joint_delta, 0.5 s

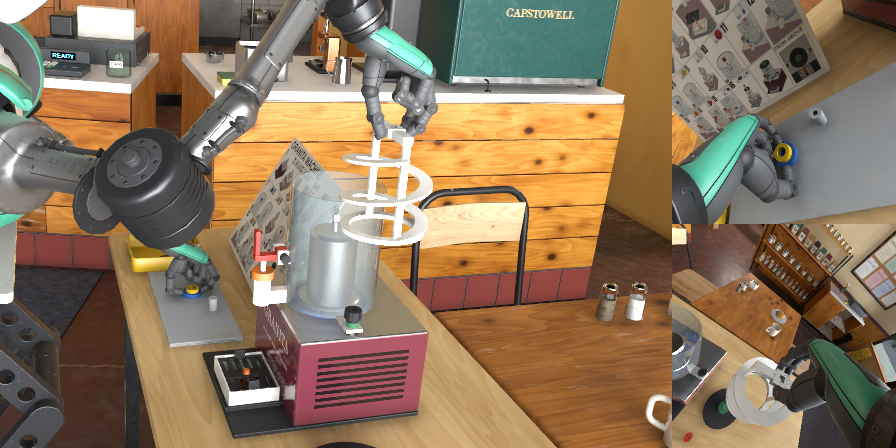R joints 91 52 -48 92 -112 100 -151, 533 -287 531, 0 0 -100, 100 1 0, 18, tips 15 32 124, 24 65 125, 7 65 125, -10 43 56, -22 41 51. L joints 7 68 -46 108 12 -43 74, 392 332 5, -1 -1 -100, -98 -18 1, 19, tips 17 -22 107, 17 -69 108, 6 -44 67, -9 -40 60, -21 -39 55. Torso joints 334. Base. Camera 117 -1238 790, 32 88 -36, 95 -32 8

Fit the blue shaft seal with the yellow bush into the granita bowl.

R500500500500500500500486t503524491i498487496m498488495r500500500l500500500 L508573526585563464497485t500497499i500505499m500499498r499499498l500499499 B500500500
